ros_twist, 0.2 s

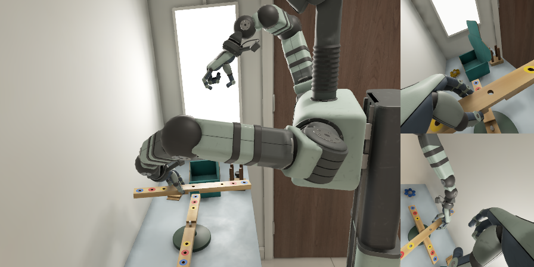R 358 -37 532, 0 0 -100, 85 53 0, 29, tips 13 11 91, 14 68 92, 5 37 62, -8 34 55. L 487 52 213, -41 -20 -89, -46 89 1, 30, tips 13 -17 104, 20 -60 106, 5 -60 105, -9 -36 47. Base. Camera 102 844 720, 33 -88 -34, -94 -32 -8

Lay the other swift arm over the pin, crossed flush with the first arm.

right_twist: {linear: {x: 0.000, y: 0.000, z: 0.000}, angular: {x: 0.00, y: 0.00, z: 0.00}}
right_gripper: {position: 0.029}
right_thumb: {thumb_x: 0.000, thumb_y: 0.000, thumb_z: 0.000}
right_index: {index_x: 0.000, index_y: 0.000, index_z: 0.000}
right_middle: {middle_x: 0.000, middle_y: 0.000, middle_z: 0.000}
right_ring: {ring_x: 0.000, ring_y: 0.000, ring_z: 0.000}
left_twist: {linear: {x: 0.048, y: 0.013, z: -0.222}, angular: {x: -0.03, y: 0.04, z: -0.30}}
left_gripper: {position: 0.015}
left_thumb: {thumb_x: 0.000, thumb_y: 0.000, thumb_z: 0.000}
left_index: {index_x: 0.000, index_y: 0.000, index_z: 0.000}
left_middle: {middle_x: 0.000, middle_y: 0.000, middle_z: 0.000}
left_ring: {ring_x: 0.000, ring_y: 0.000, ring_z: 0.000}
cmd_vel: {linear: {x: 0.000, y: 0.000}, angular: {z: 0.00}}
